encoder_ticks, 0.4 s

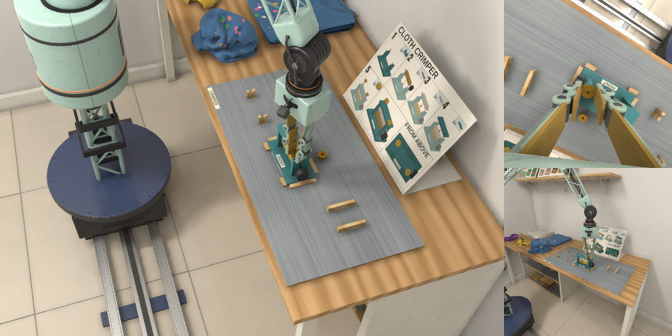R joints 56 50 99 -1 31 -75, 482 -669 128, 0 0 -100, -33 94 0, 26. Torso joints 221. Base. Camera -24 -1633 1385, 23 58 -78, 94 -35 2
2683,2622,3174,2040,2395,1197,26,221,0,0,2048

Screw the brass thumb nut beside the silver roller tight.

2683,2623,3172,2041,2399,1631,0,221,0,0,2048
